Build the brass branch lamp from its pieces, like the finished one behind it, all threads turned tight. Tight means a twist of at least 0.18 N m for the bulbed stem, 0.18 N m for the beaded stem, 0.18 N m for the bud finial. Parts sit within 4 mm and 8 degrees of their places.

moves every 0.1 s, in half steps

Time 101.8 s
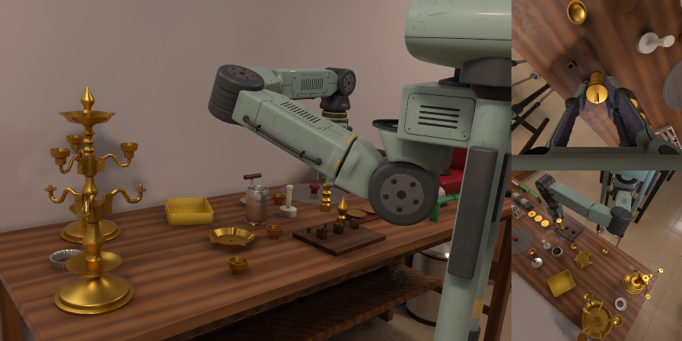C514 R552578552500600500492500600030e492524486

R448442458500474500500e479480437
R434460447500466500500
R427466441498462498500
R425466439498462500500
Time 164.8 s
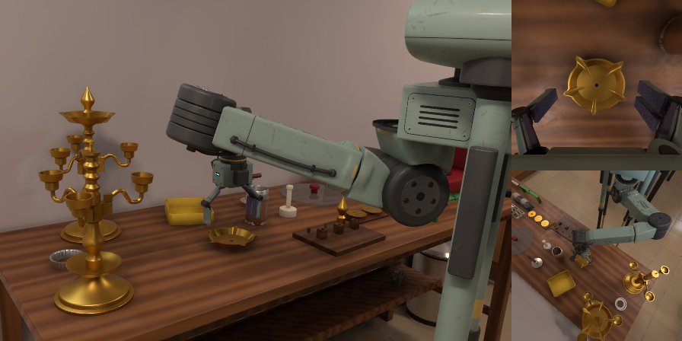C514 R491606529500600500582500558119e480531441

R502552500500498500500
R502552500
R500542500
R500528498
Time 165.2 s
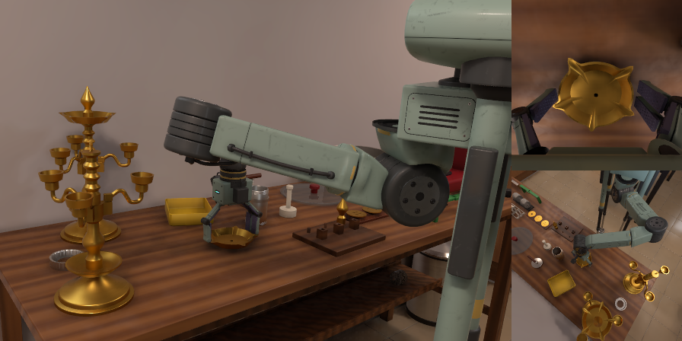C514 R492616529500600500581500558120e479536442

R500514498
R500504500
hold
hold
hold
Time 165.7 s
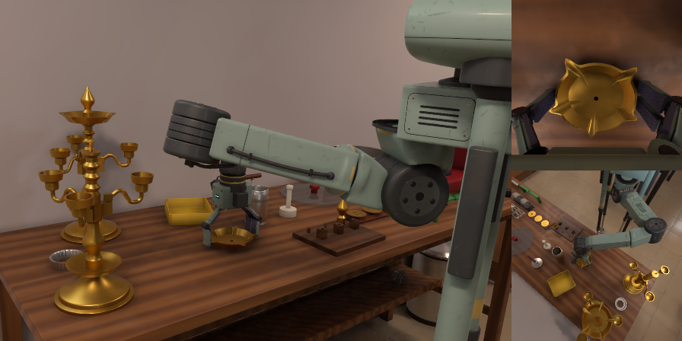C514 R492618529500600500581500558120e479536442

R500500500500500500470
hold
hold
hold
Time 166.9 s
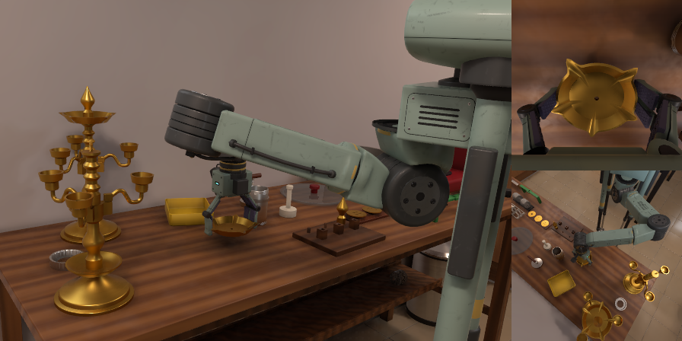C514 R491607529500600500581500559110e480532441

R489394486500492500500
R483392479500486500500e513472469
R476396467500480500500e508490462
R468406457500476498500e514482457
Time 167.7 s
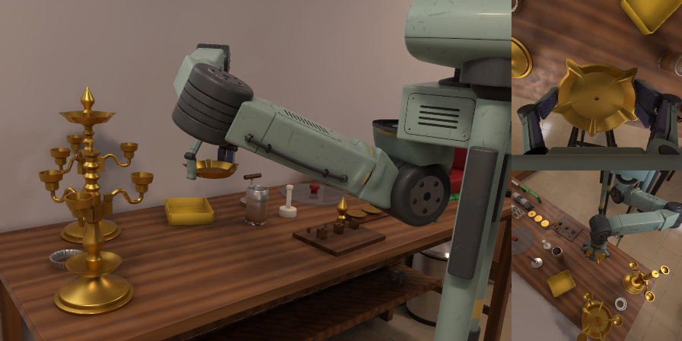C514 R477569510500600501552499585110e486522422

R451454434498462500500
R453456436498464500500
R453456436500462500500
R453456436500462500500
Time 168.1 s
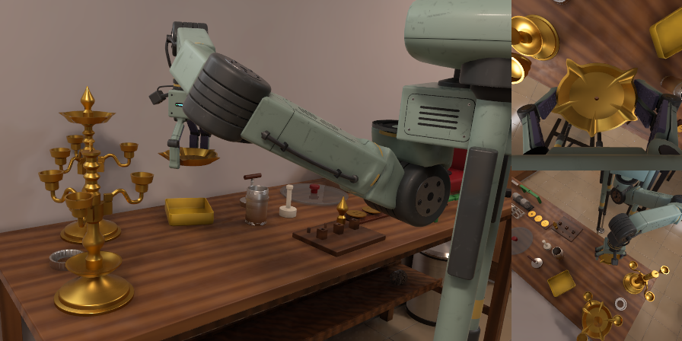C514 R467560496500600501526499597110e492519412

R453454436498464500500
R453454436498464500500
R453454436500462500500
R453454434500462500500
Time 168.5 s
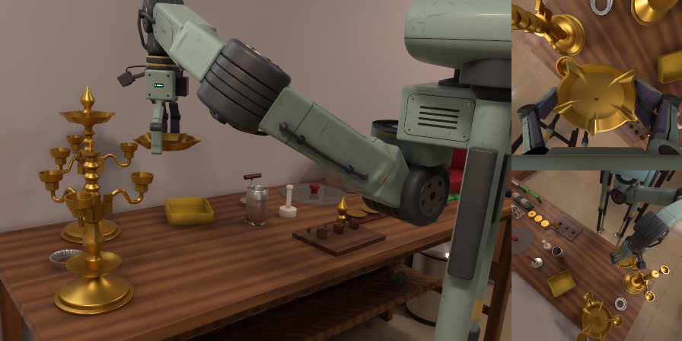C514 R456549482501600501498499600110e497514406

R453456436498464502500
R453456438498464502500
R453456438500464500500
R455458440500464500500
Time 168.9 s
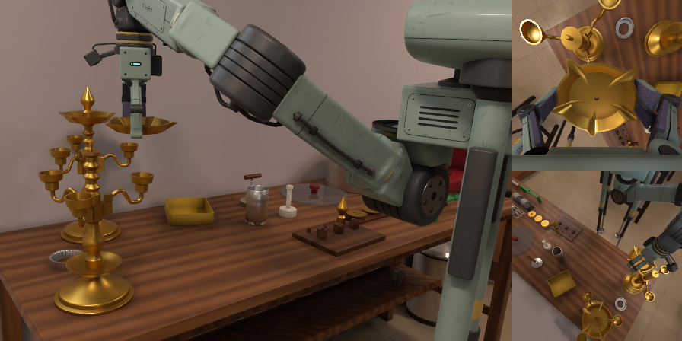C514 R446540468500600501470499595110e501510403

R462472448498468500500
R474492465498474500500
R483510477498480502500
R492520490500488502500
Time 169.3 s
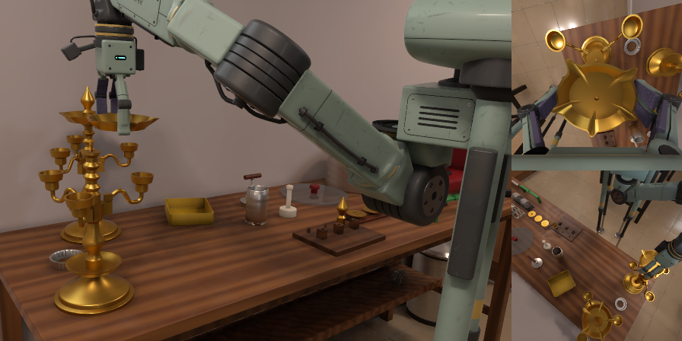C514 R441539461500600500453500588110e503508403

R498518498500494500500
R500510500
hold
hold
hold
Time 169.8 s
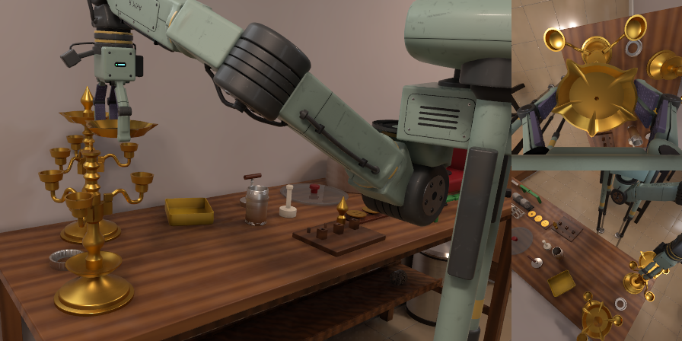C514 R440541461500600500452500588110e503509402

hold
R484498491
R467498481
R457498476500498500500
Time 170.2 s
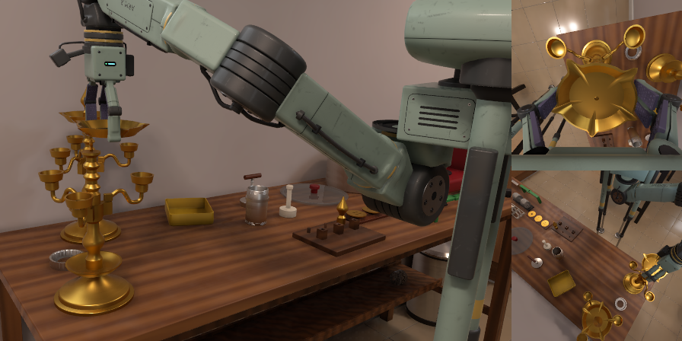C514 R436541458500600500452500588110e502510403

R455500476
R465506480
R481512489
R494514496
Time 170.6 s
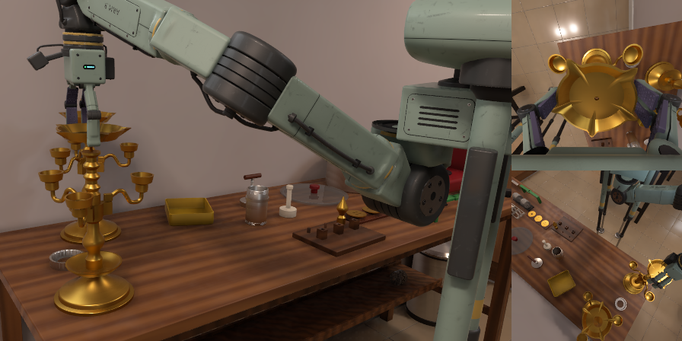C514 R430543454500600500451500587110e499512405

R498514498
hold
hold
hold
R500508500
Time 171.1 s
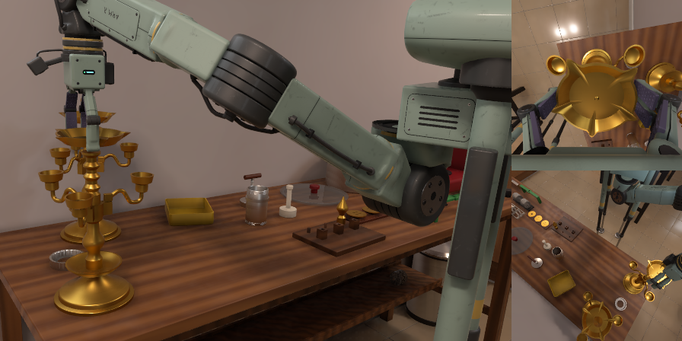C514 R429545454500600500451500587110e499513404

R500516500
R500516500
R500510500502500500510
hold
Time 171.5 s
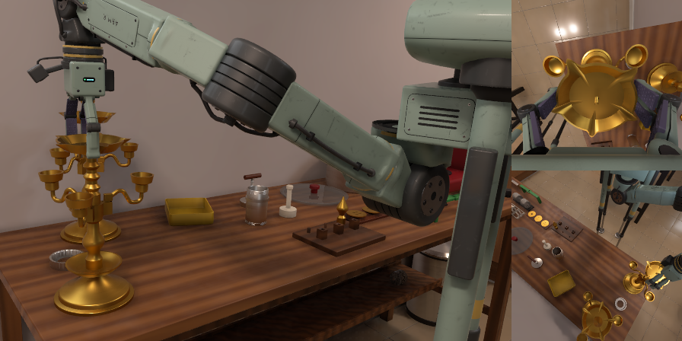C514 R429548454500600500451500587110e499514403

R500500500500500500500
hold
hold
hold
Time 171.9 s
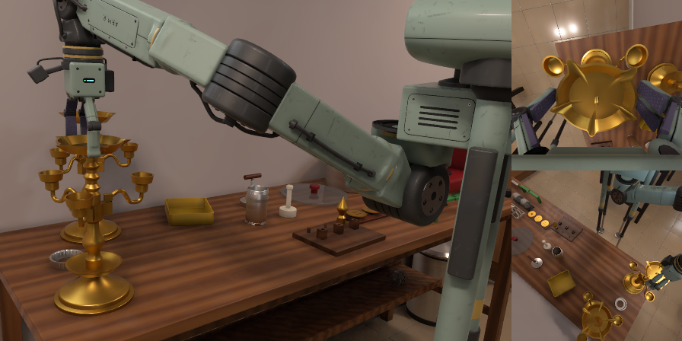C514 R429548454500600500451500587120e499514403

R500474500
R502450502500500500460
R512444509500502500460
R523456519500504500460
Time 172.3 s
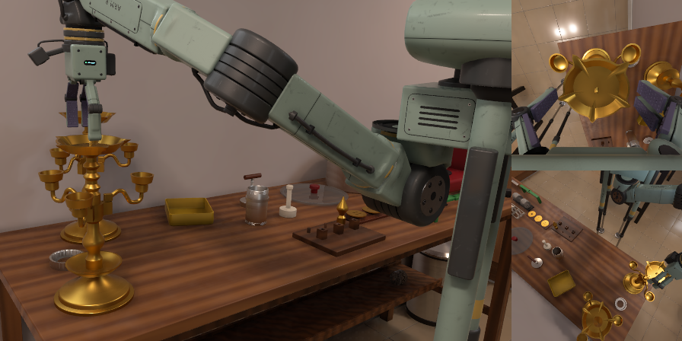C514 R431540455500600500452500588116e500510406

R539478532500506500460
R558498545500508500460
R571516557500510500460e509500484
R579522563500512498460e505504486
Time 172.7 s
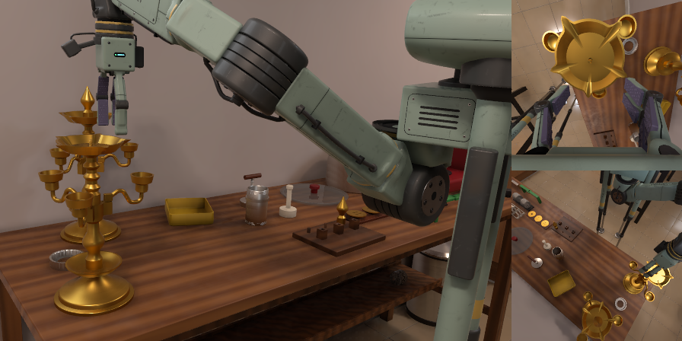C514 R442538465499600500457500590083e502508404

R581526566500512498465
R581526566500512498500e492514496
R583526566500512498500e480526503
R583526566502512498500e482518509
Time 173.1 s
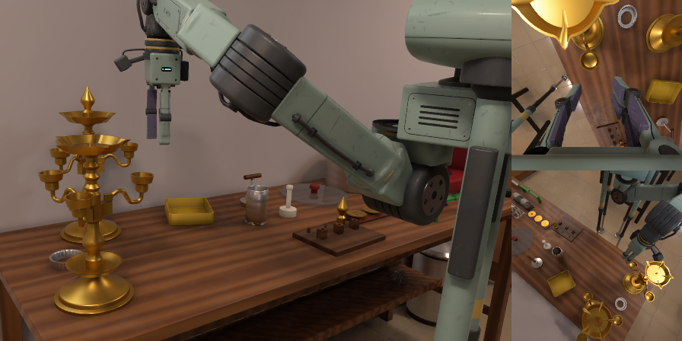C514 R460544479500600499466500594048e501511403

R581526566502512498500e489504515
R583524566502512500500e489496523
R581524566500512500500e475512531
R581526566500512498500e466522540
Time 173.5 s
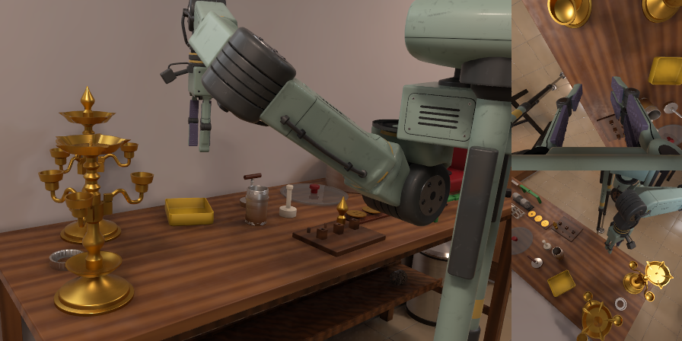C514 R478549493499600500474500597048e497512408

R579526565500512498500e470512545
R579524565502512498500e476502549
R583524566502512498500e467518562
R583526566500512498500e467518570
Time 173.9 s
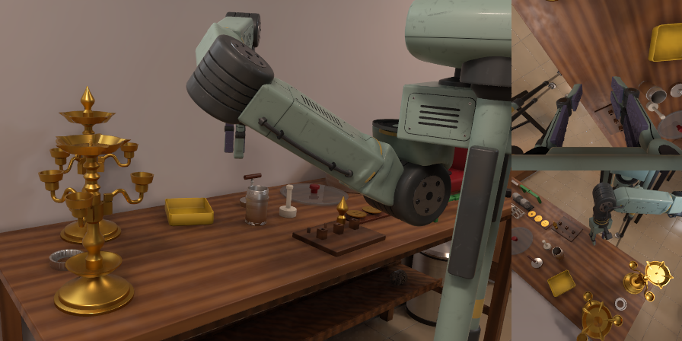C514 R496555507500600500483500599048e491514419

R583526568500512500500e479502573
R581524566502512500500e480508579
R581524564502512498500e476522589
R581526566500512498500e484512593
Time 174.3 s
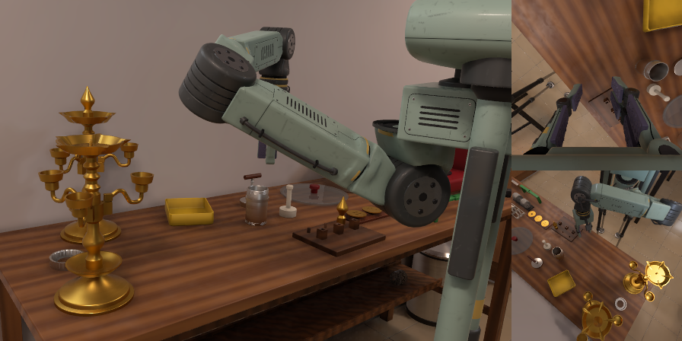C514 R514560522500600500492500600048e486516438

R581526564500512500500e496502592
R583526566502514500500e495520602
R579524565502512500500e501524604
R581526566502512498500
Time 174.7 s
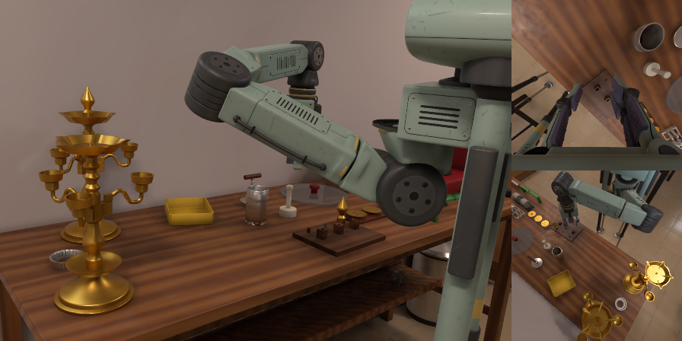C514 R532566536500600500502500600048e485519460

R581524566502512500500
R583524566502512500500
R579524565500512500500e530522599
R581526566502512498500e533542605
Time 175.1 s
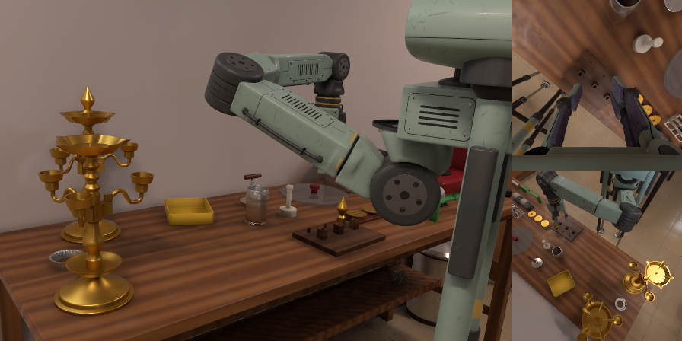C514 R550571550499600499511501599048e492520482

R577534563502512498500e536536590
R566542553502512500500e539524574
R548554540502510500500
R529562527502508500500
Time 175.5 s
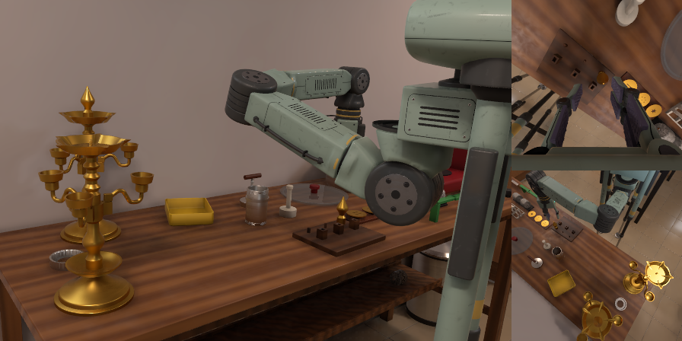C514 R564581562500600500519500598048e500527499

R511550512502506500500
R504534504
R500518500
hold
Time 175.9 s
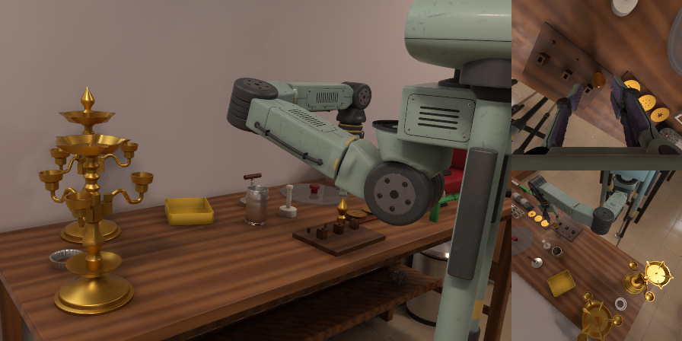C514 R566589564500600500522500598048e500531501

hold
hold
hold
R502516504
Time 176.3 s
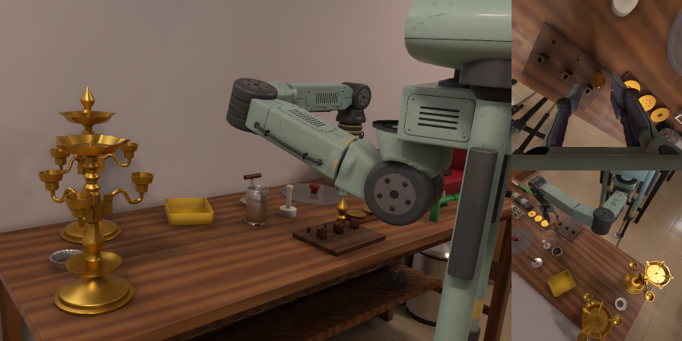C514 R566589564500600501522499598048e500531501

R506534506
R506546504
R504550502
R500552500
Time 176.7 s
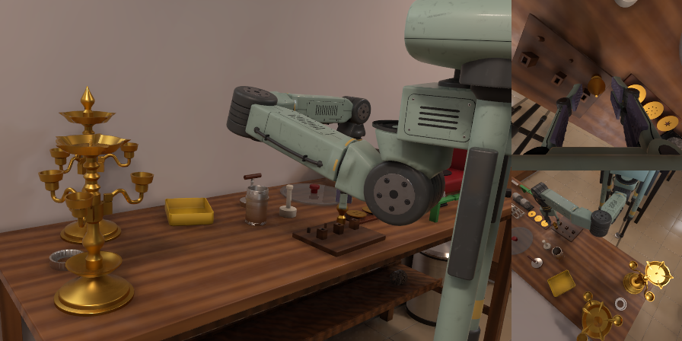C514 R567600564500600500522500598048e500535503

R500548500
R500538500
R500526498
R500512500
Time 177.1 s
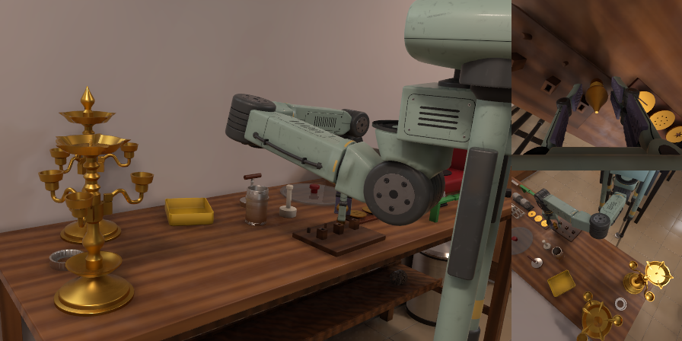C514 R567607564500600500522500598048e500538504

hold
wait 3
R498500500500500500469
hold
R500500500
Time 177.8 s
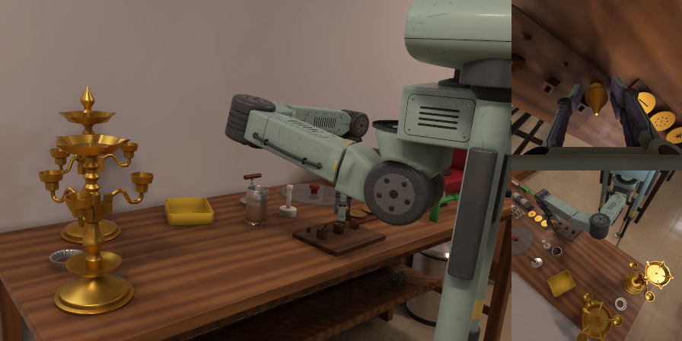C514 R567607564500600500522500598044e500539504

hold
hold
hold
hold
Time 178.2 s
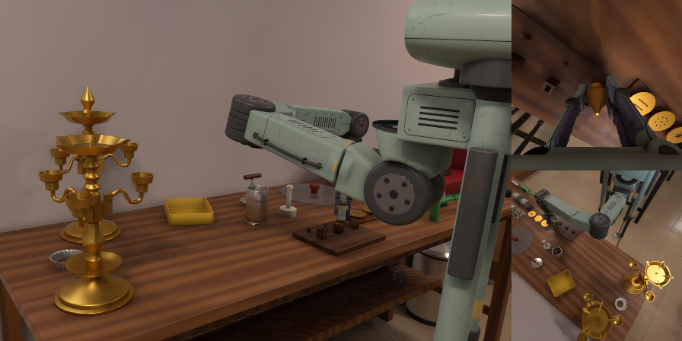C514 R567607564500600500522500598029e500539504

hold
R500486500
R500460500
R498434498e502476494
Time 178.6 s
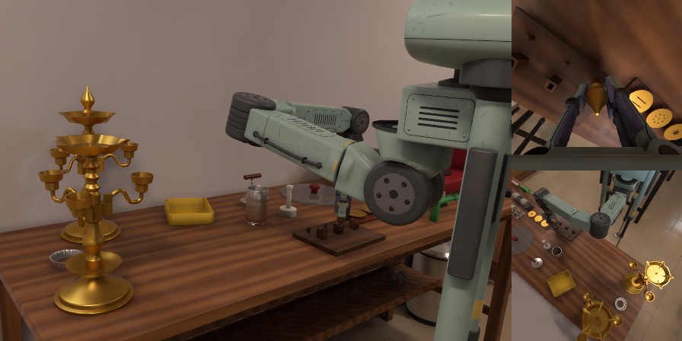C514 R567603564500600500522500598029e500537503

R494414496500498500500
R481412485498490500500
R465430470498482500500
R448448458500474500500
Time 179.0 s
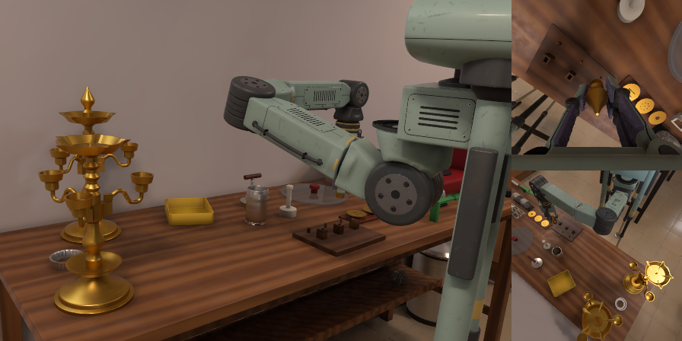C514 R563586561500600500515500599029e498529497

R436458449500466500500
R431462443498464500500
R429464443498464500500e464484418
R427464443498464500500e468488415
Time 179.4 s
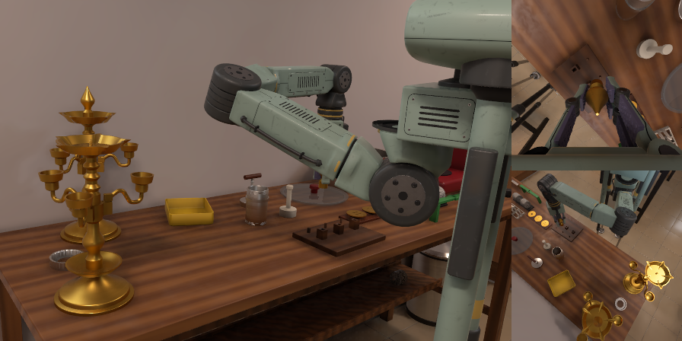C514 R548577549500600501488499599029e490523480

R427464441498462500500e474486413
R427464441498462500500
R429464443500464500500
R427464443500462500500
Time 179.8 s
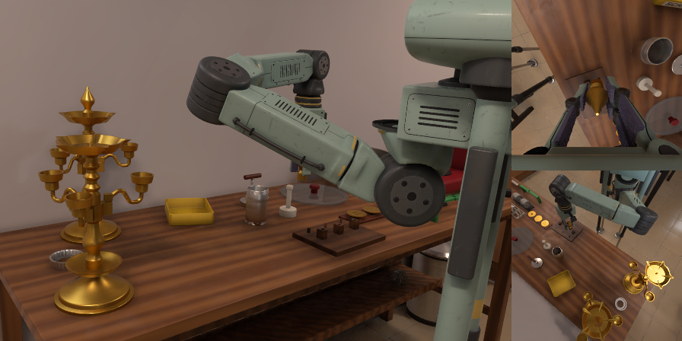C514 R532569536500600501461499592029e485520459

R429464443498464500500
R429464443498464500500e500492418
R429464443498464500500e504494422
R427464443498462500500e509492424
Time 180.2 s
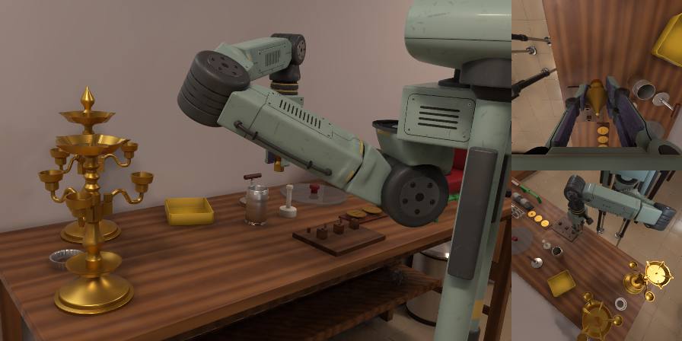C514 R516561524500600500437500578029e485518440

R427462443498462502500e513490425
R427462443500464502500
R427464441500464500500
R429464443498464500500
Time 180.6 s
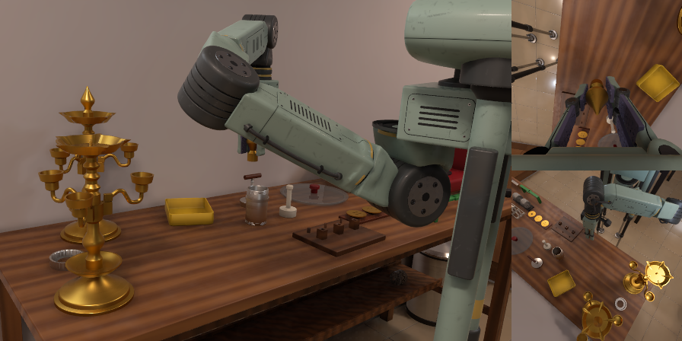C514 R500553511500600501418500557029e488517424

R429464443498464500500
R429464443500462500500e520494453
R429464443500462502500e520494459
R427462443498464502500e520490465
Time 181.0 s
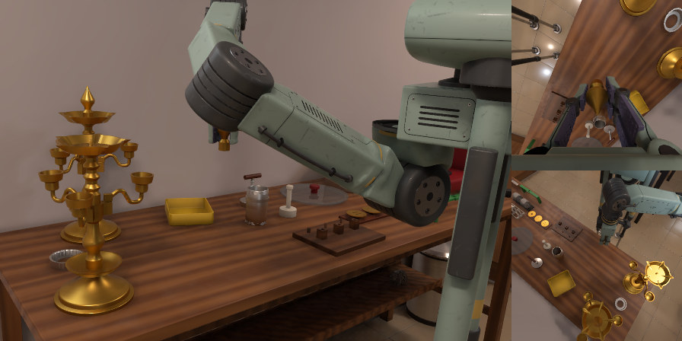C514 R485546499500600501405500532029e493515413

R427462443498464500500
R427464441500462500500
R427464441500462502500
R427462441498464502500
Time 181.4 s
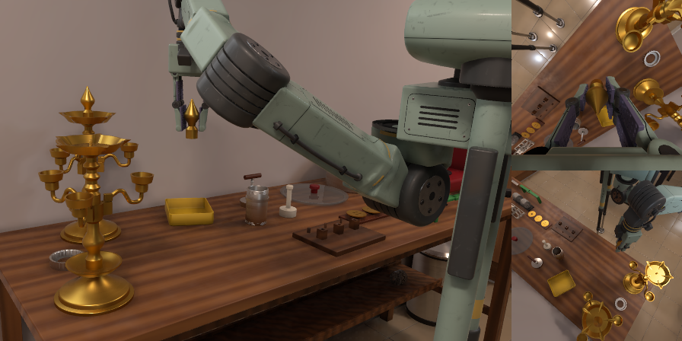C514 R469537486501600501400500504029e498512407

R429464443498464502500
R429468443500464500500e508490498
R427468441500464500500e504492504
R425480441498464502500e502492506
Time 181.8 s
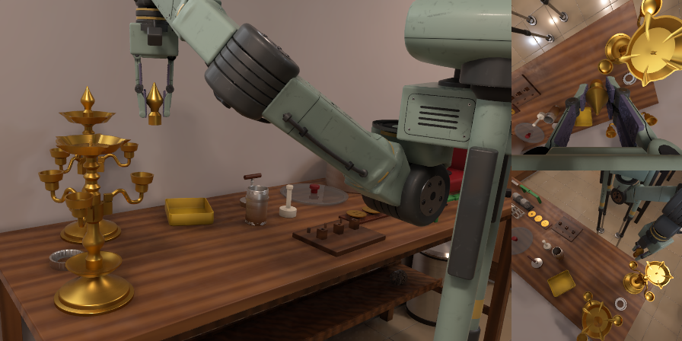C514 R453530473501600501403501477029e500509407

R421492437498464502500
R423508439498468502500
R427522443500474502500
R444524458500482502500
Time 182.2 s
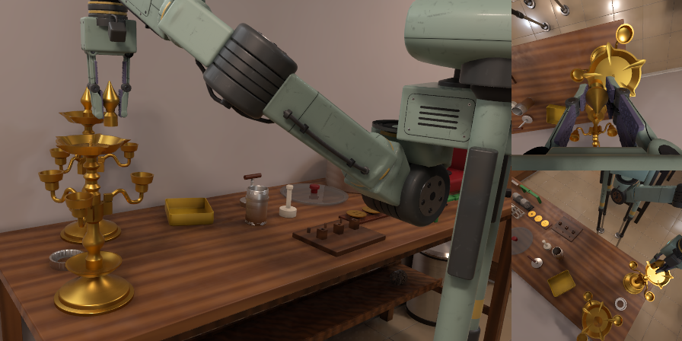C514 R437531459501600500411501454029e499510408

R463520472498488502500
R479512487498494502500
R494506496500498500500
hold
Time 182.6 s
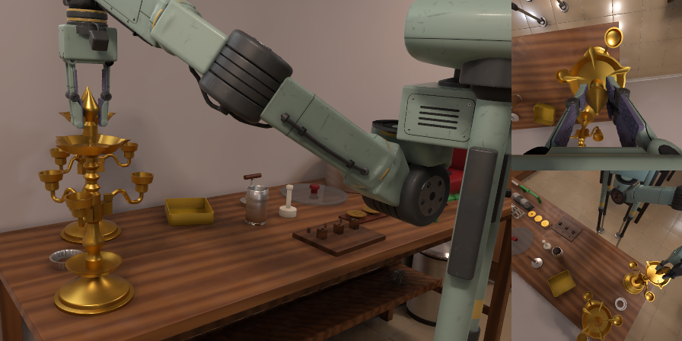C514 R431534455500600500414500449029e498511408

R500500500
hold
hold
R502510500
R502520498
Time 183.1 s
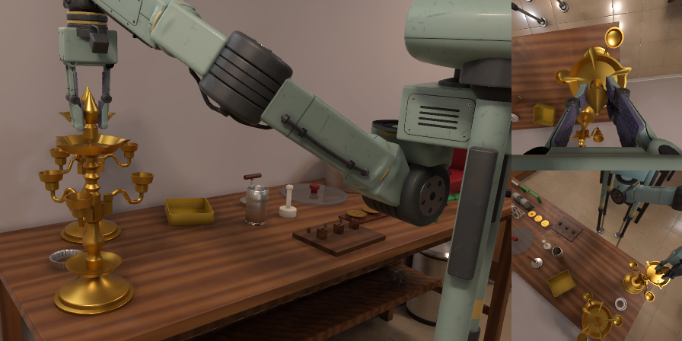C514 R431535455500600500414500449029e498512407

R500524498
R500520500
R500512500
hold
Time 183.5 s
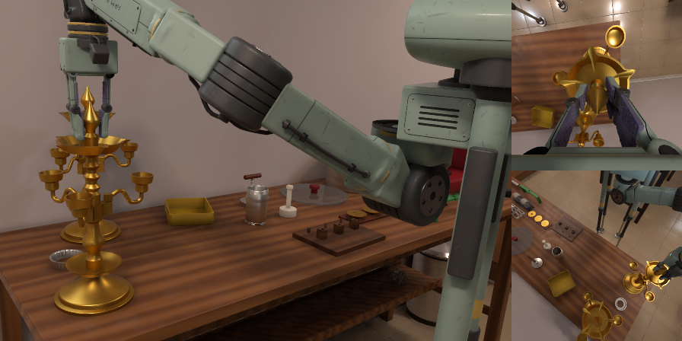C514 R431539455500600500414500449029e498513405

hold
R500500498500546500500
R500500498500592500500
R500500500500606500500
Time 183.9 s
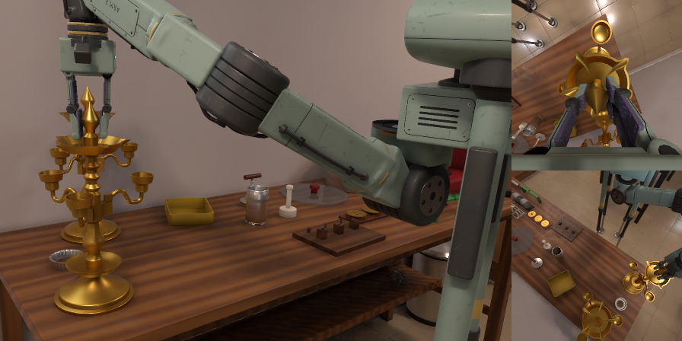C514 R431539455500600500401500490029e497515405

R500500500500608500500
R500500500500610500500
R500500500500612500500
R500500500500610500500e496506500
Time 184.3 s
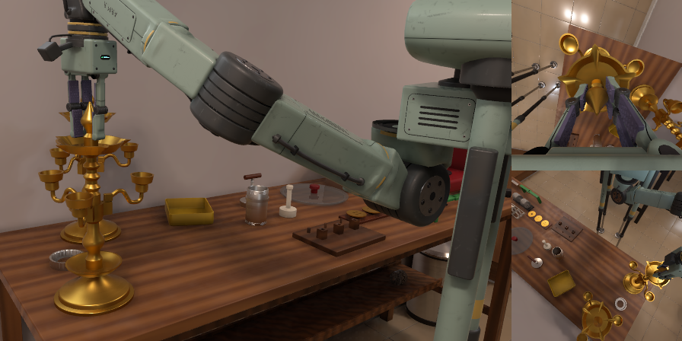C514 R431539455500600500425500566029e495518405

R500500500500610500500
R500500500500608500500e500500500
R500500500500608500500e502496500
R500500500500610500500
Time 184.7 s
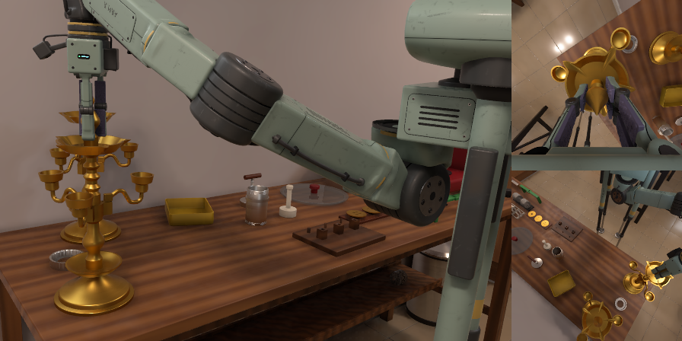C514 R431539455500600500497500600029e495518405

R500500500500612500500e500500500
R500500500500610500500e502496500
R500500500500612500500
R500500500500610500500e500500500
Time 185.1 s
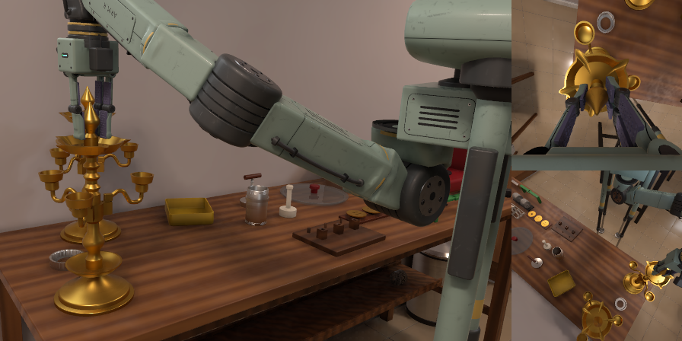C514 R431539455500600500572500569029e495519405

R500500500500610500500
R500500500500610500500e500498500
R500500500500608500500e502496500
R500500500500608500500e502498500
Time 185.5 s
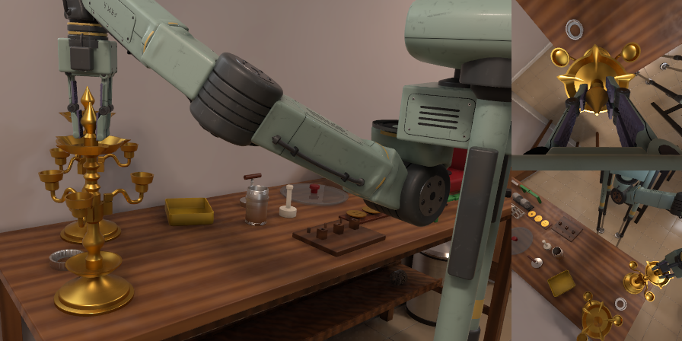C514 R431539455500600500600500494029e495518405

R500500500500608500500e500500500
R500500500500608500500e500500500
R500500500500610500500e500500500
R500500500500612500500e500500500
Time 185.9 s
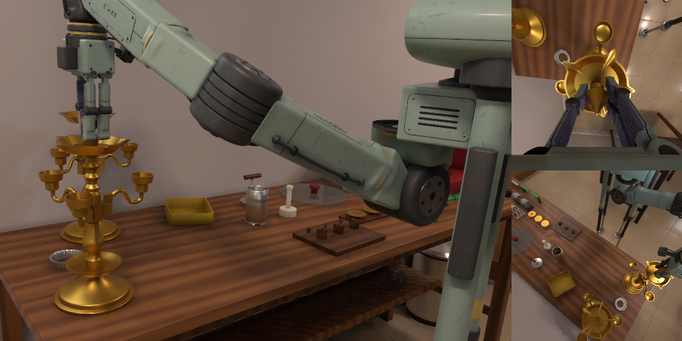C514 R431539455500600500563500422029e495518405

R500500500500608500500e500500500
R500500500500608500500e500500500
R500500500500608500500e500500500
R500500500500608500500e500500500
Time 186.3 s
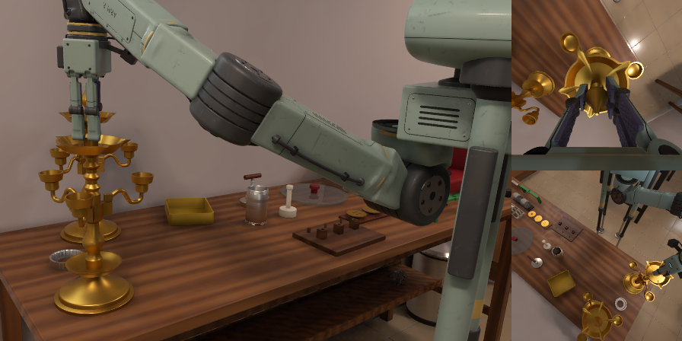C514 R431539455500600500486500401029e495518405

R500500500500604500500
R500500500500564500500e500500500
R500500500500522500500
hold
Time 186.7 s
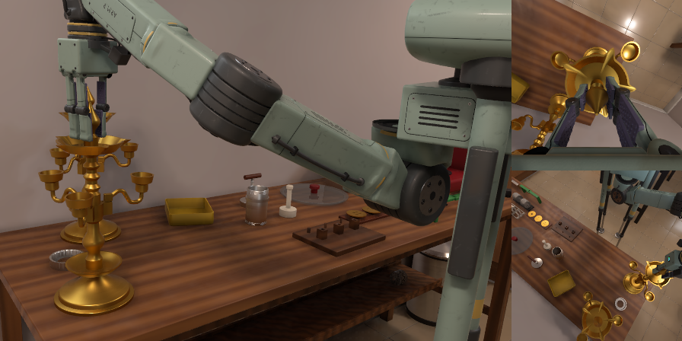C514 R431539455500600500449500414029e495518405

hold
R500502500500500500513
hold
hold
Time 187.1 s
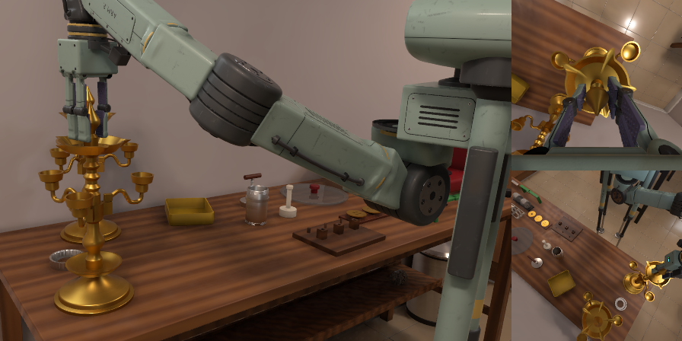C514 R431539455500600500449500414039e495519405

hold
R500498500500492500500
R500498500500454500500
R500500500500414500500
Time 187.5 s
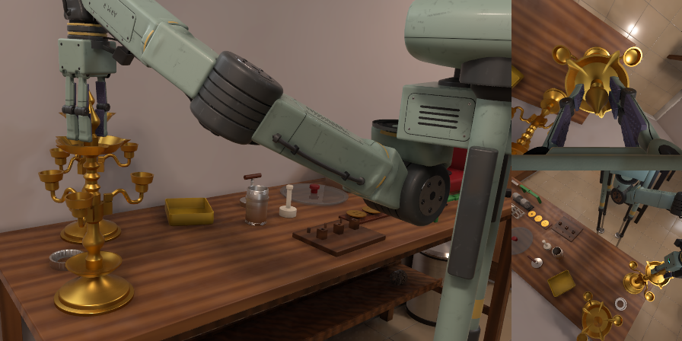C514 R431539455500600500471500404042e495518405

R500500500500392500500
R500500500500390500500
R500500500500390500500
R500500500500388500500
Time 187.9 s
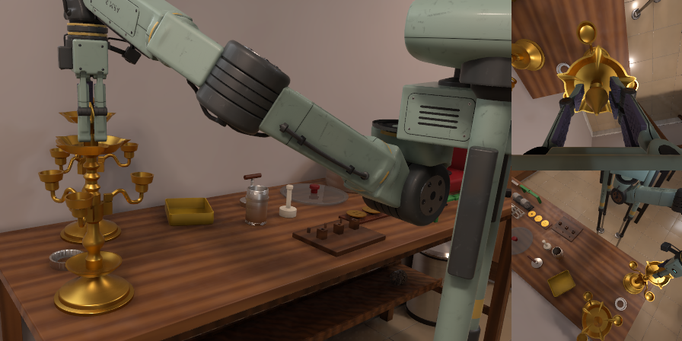C514 R431539455500600500550500414042e497515405

R500500500500390500500
R500500500500390500500e516474501
R500500500500390500500
R500498500500390500500
